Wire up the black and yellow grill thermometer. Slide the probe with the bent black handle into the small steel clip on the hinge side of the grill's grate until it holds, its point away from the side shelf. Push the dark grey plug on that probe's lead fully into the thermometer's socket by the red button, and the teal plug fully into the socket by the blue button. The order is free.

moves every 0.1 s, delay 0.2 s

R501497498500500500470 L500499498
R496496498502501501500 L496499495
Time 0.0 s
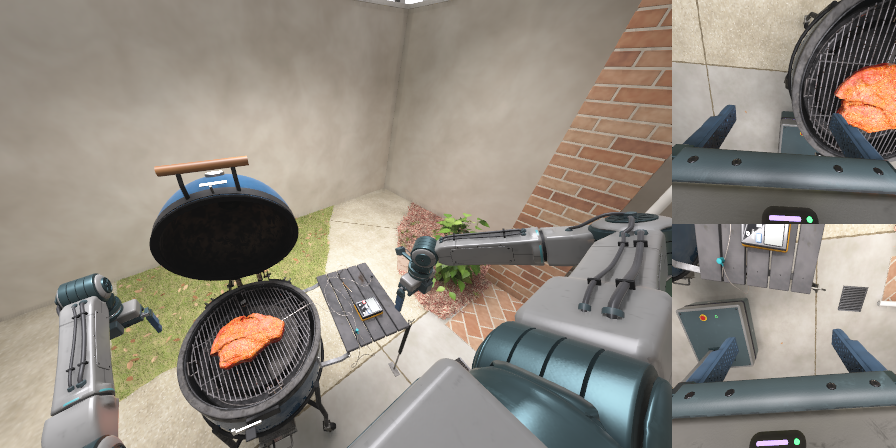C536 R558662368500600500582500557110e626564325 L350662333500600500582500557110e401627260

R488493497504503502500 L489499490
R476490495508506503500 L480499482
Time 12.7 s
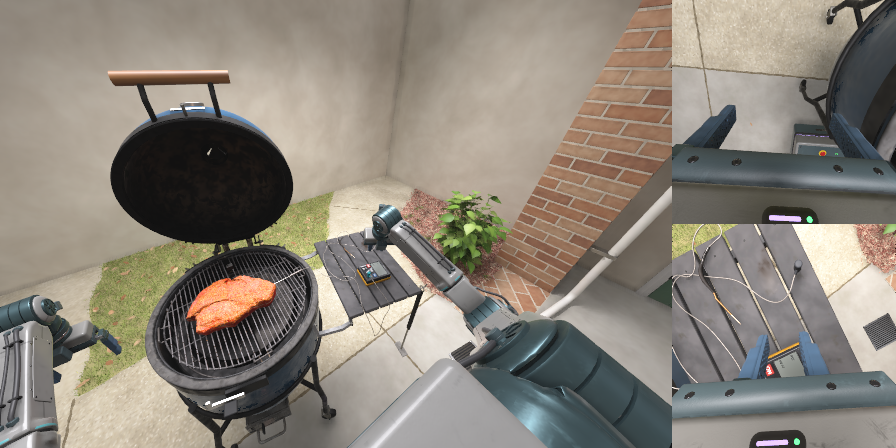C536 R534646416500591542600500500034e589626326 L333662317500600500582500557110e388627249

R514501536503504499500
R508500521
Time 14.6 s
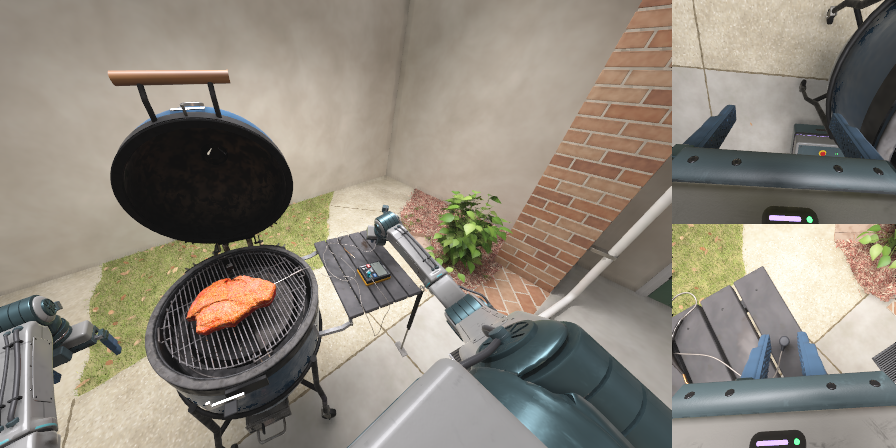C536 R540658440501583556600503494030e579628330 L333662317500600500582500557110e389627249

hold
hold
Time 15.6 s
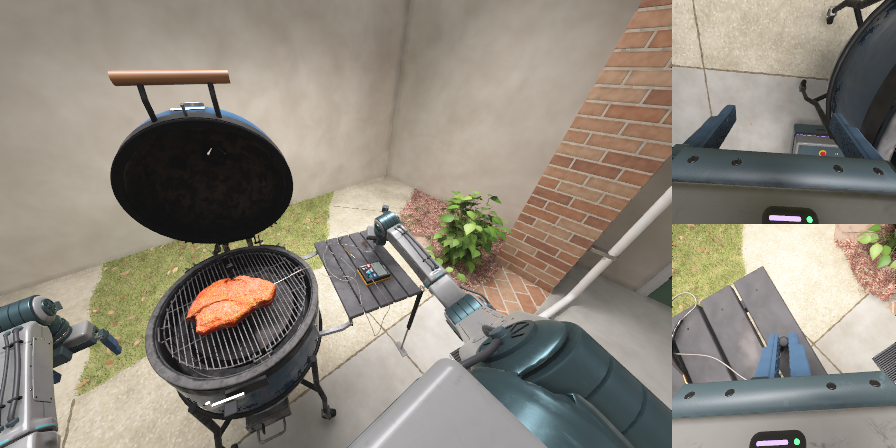C536 R540657440501583556600503494010e579628330 L333662317500600500582500557110e388627249

R484469461497515501500
R478482449495519501500
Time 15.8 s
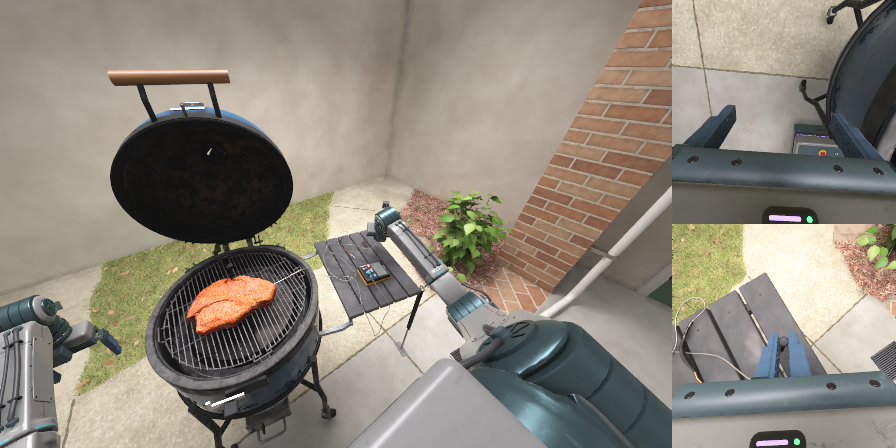C536 R539651439502583556600503492010e580627331 L333662317500600500582500557110e388627249

R474493441494522501500
R473498438494524500500
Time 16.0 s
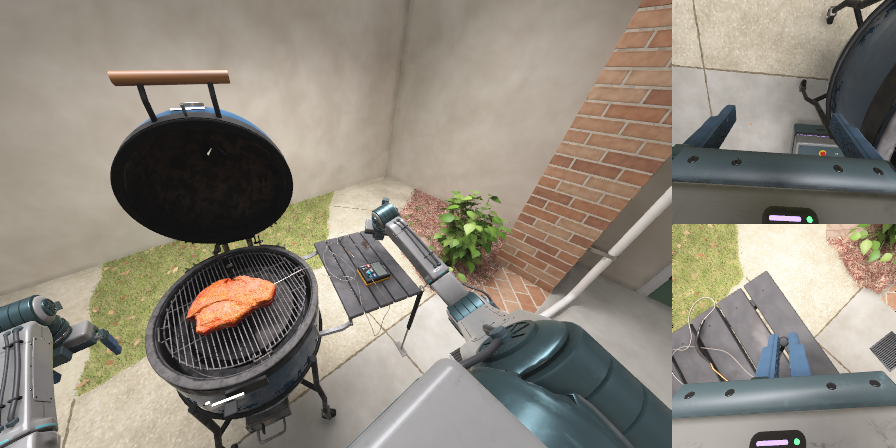C536 R536646433506584555599503484010e580627331 L333662317500600500582500557110e388627249

R473499438494524500500
R474499439494524501500
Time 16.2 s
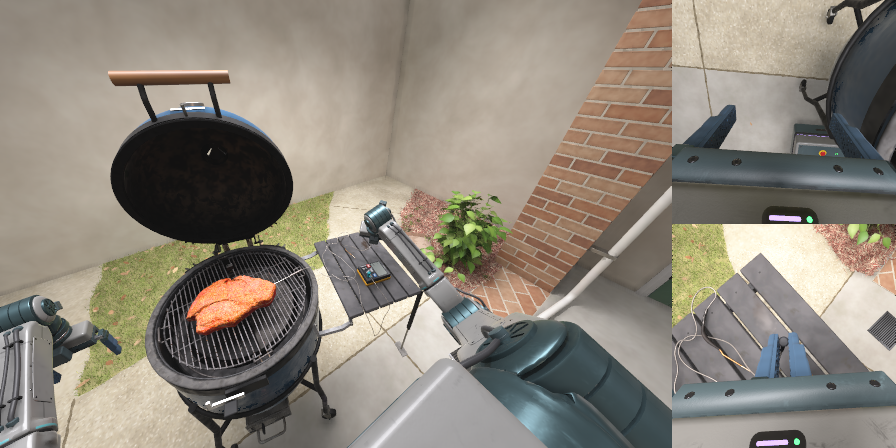C536 R531646421513586550595503469010e575633327 L333662317500600500582500557110e389627249

R476500445495521501500
R480503454496517501500
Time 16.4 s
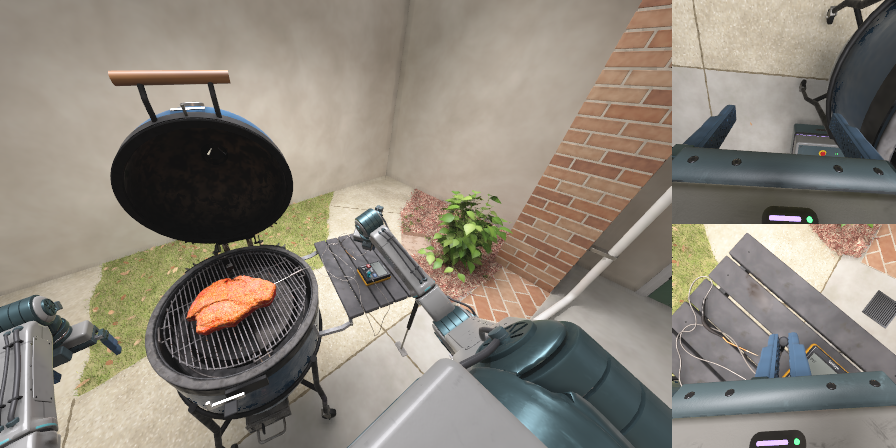C536 R527646412520587545590502457010e569637324 L333662317500600500582500557110e389627249

R486508468497512500500
R492513481498507500500
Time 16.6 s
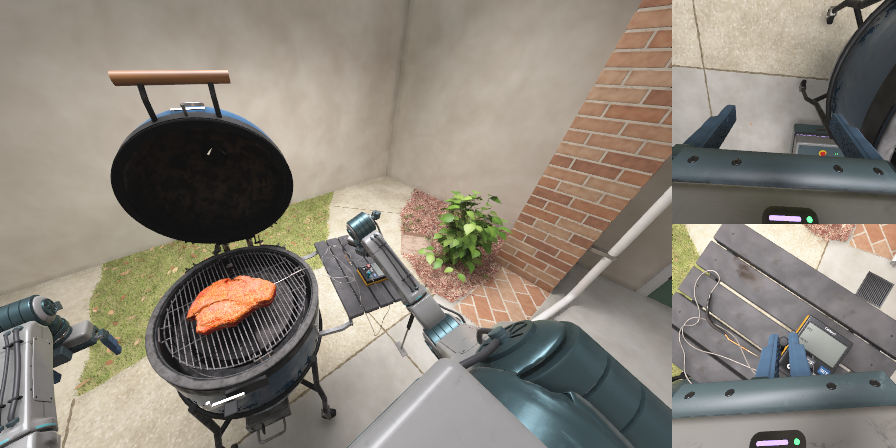C536 R524646405523588542586502449010e566639323 L333662317500600500582500557110e389627249

R497511491
hold
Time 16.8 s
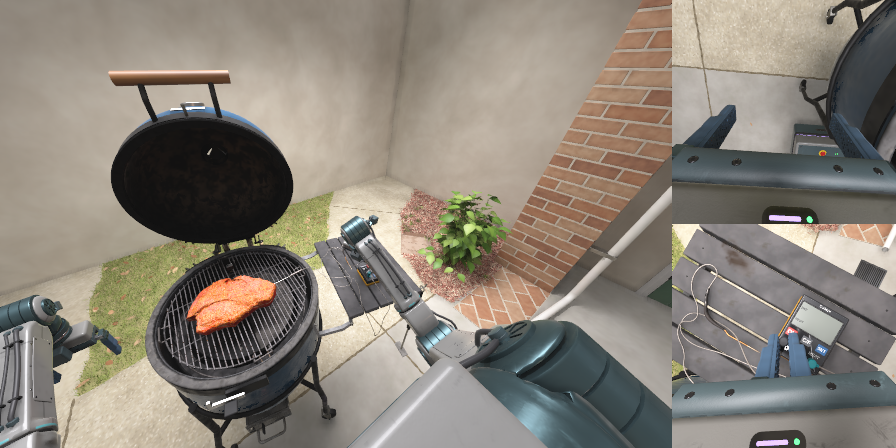C536 R522648400526589538582501443010e560643319 L333662317500600500582500557110e389627249

hold
hold
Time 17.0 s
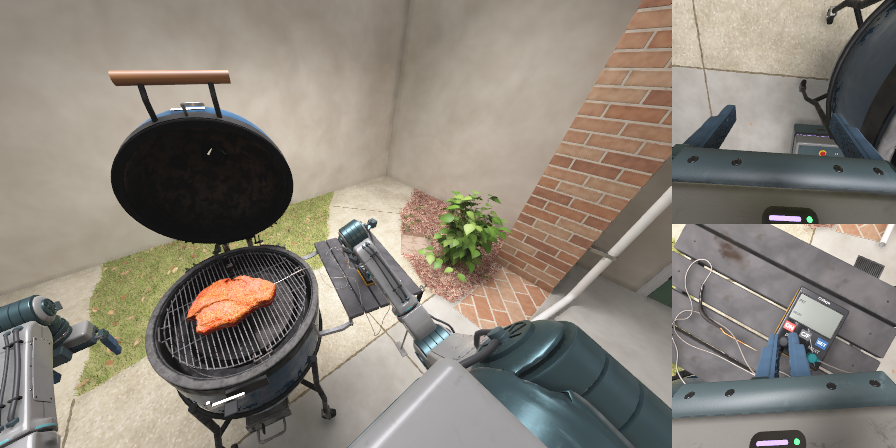C536 R522649399526589538582501442010e559644318 L333662317500600500582500557110e389627249

hold
R500500499498500501500
R500502500496500502500
R500504500495500503500
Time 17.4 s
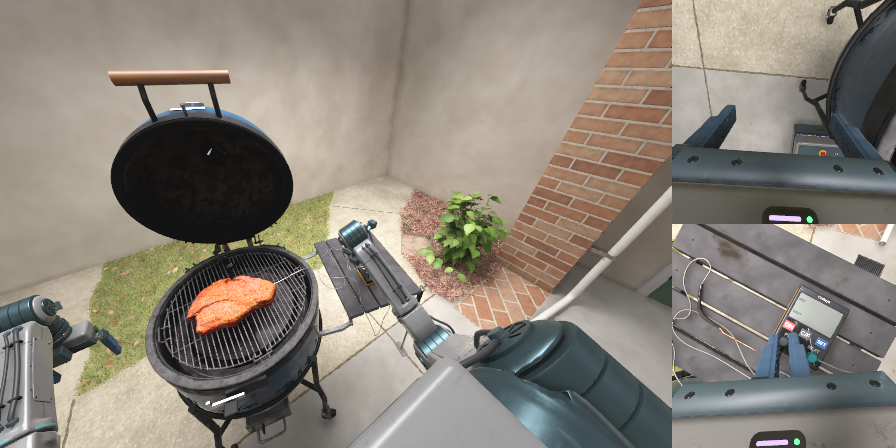C536 R522650399526589538582501442010e559644318 L333662317500600500582500557110e389627249

R500506500
R500506499
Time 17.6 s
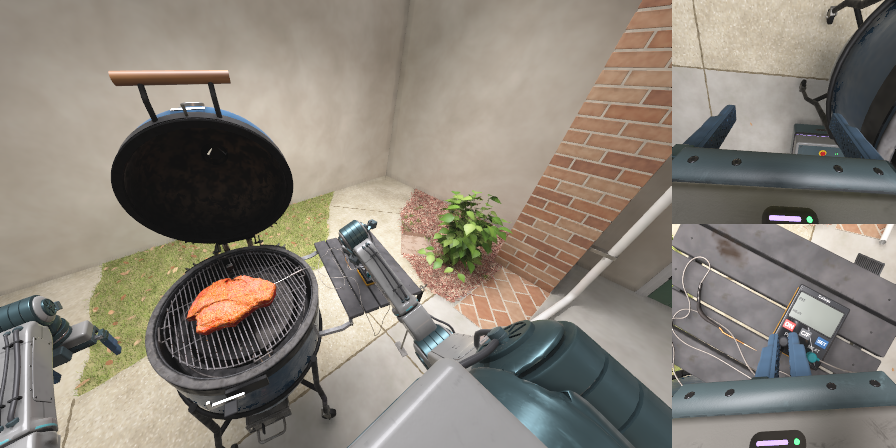C536 R522650399525590536582500442010e559644319 L333662317500600500582500557110e389627249

R500506499
R500506499
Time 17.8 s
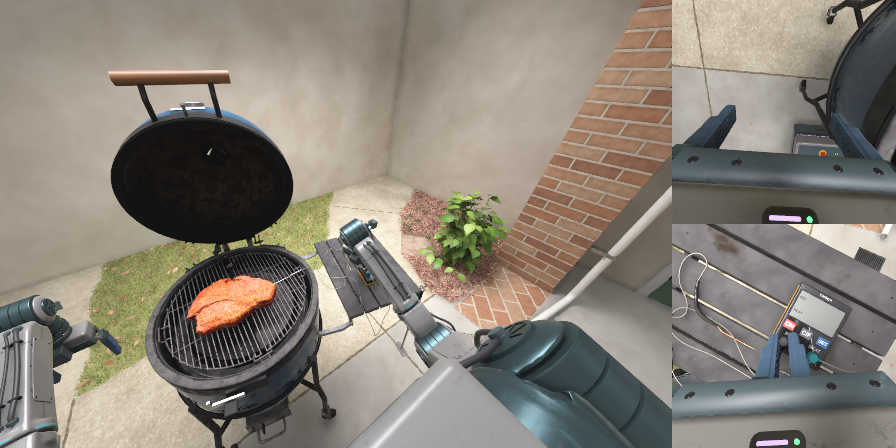C536 R522651399524591533582500442010e560643319 L333662317500600500582500557110e389627249

R500507499
R500508499
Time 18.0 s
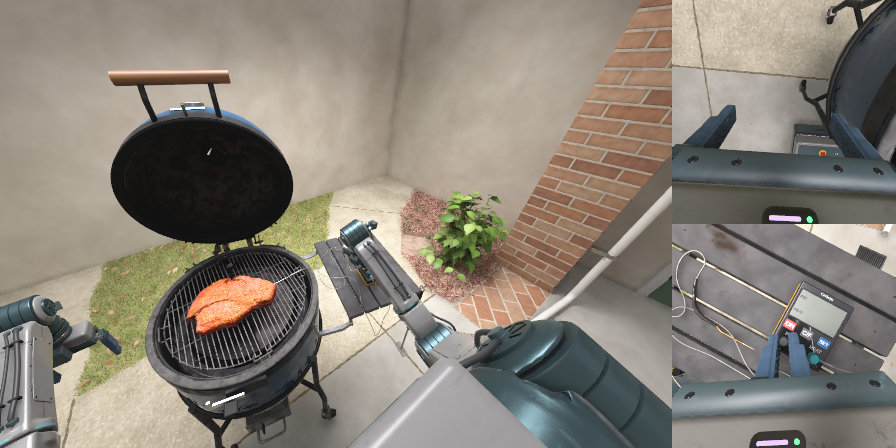C536 R522652399524591534582500442010e560643319 L333662317500600500582500557110e389627249

R500509499
R500509499
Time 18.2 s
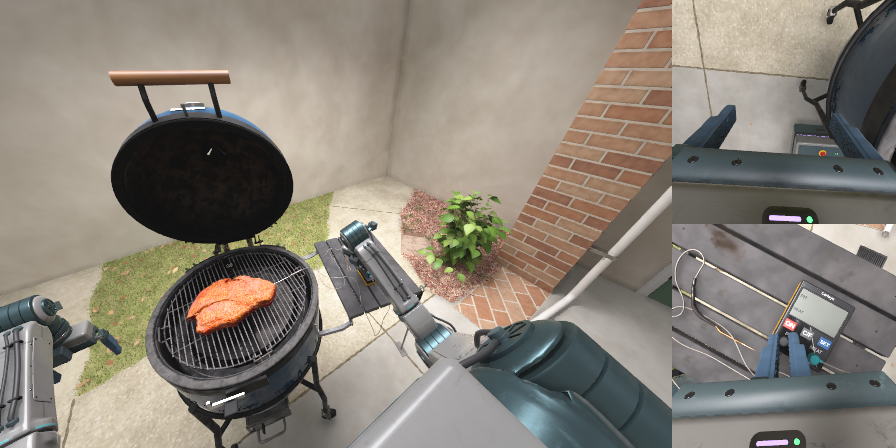C536 R522653400524591534582500442010e560644319 L333662317500600500582500557110e389627249

hold
hold
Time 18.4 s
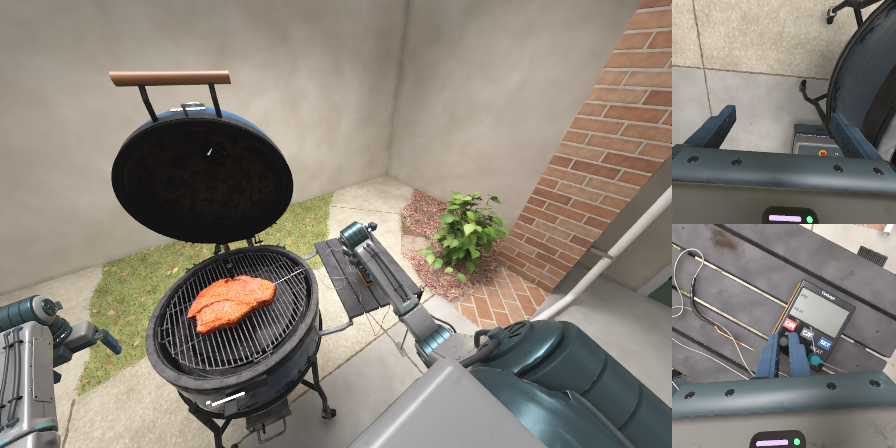C536 R522654400524591534582500442010e560644318 L333662318500600500582500557110e389627250

R500499500
hold
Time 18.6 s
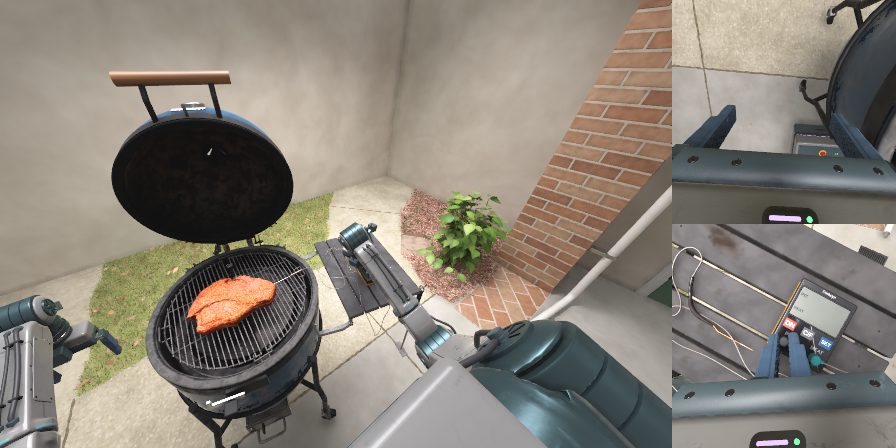C536 R522654400524591534582500442010e560644318 L333662318500600500582500557110e389627250

hold
hold
